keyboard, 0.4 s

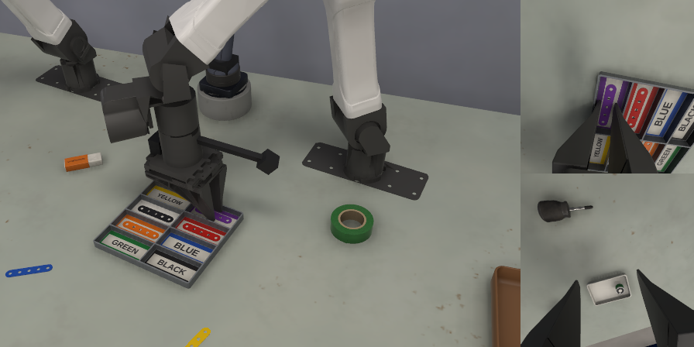R -527 500 697, 6 100 1, 87 -5 -48, 75. L -83 612 617, 1 100 0, -48 0 -88, 18. Camera 627, -1 66 75, 100 2 0

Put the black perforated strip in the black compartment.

L> a1 r14 s1 z3
